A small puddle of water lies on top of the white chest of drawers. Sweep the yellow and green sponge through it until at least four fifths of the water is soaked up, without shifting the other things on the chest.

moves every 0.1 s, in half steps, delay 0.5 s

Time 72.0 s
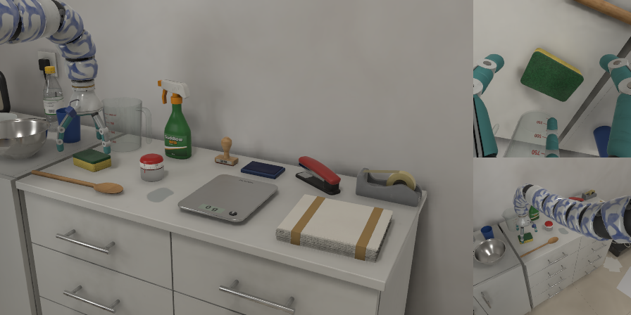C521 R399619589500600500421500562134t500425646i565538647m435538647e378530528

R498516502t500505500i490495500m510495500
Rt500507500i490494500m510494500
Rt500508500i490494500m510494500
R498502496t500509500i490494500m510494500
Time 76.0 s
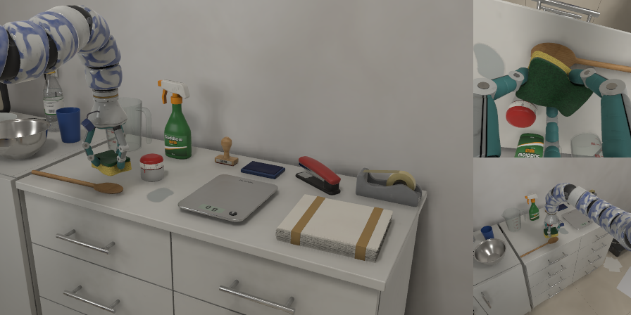C521 R425616549500600501431500573057t500460647i530517648m470517647e408539487

R536564460500508500500t500506499
R517560479500506498500i492496498m507496498
R507544488
R502524494500502498500
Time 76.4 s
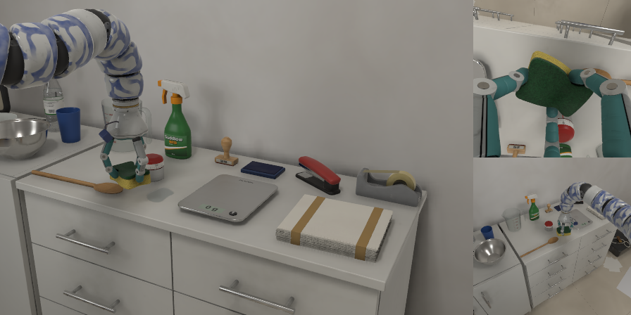C521 R440618533500600500436500577056t500460647i529516647m471517647e418538472

Rt500504499i493497498
Ri494497498m506497498
Rm506497499
hold
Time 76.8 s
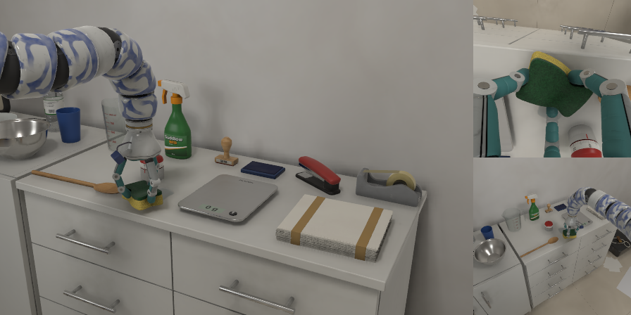C521 R446628526499600500439500579054t500461647i528516647m472516647e420542467

R498500502t500506499i491495498m509495498
R503500512t500507498i490495497m510494497
R509500522
R515500533t500506499i491495498m508495498
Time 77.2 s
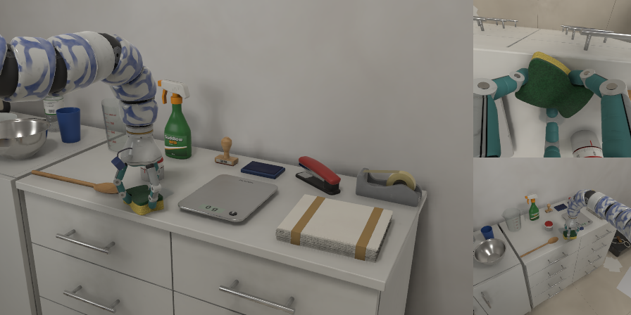C521 R446630526500600500440500580054t500461647i529516647m471517647e419544467

R516500537i493496498m506496498
R518500541500502500500t500504500m506497499
R518498543t500504500i494498499m505498499
R518500541t500503500i495498499m504498499
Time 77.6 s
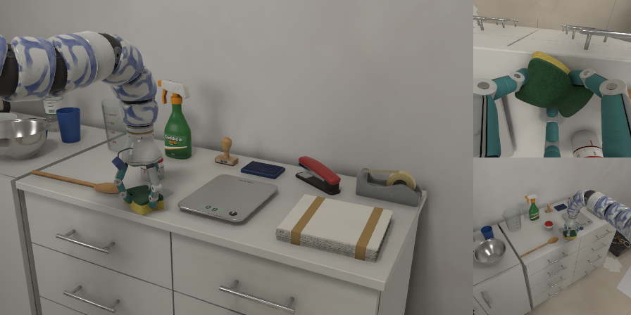C521 R447630526500600500440500580053t500462646i528516647m472516647e419544468

R518500539m504498499
R520498543t500503499i495498499m503498499
R520500539i495498499e480472581
R518498541500500496500t500504499i494498499m505497499e480472581
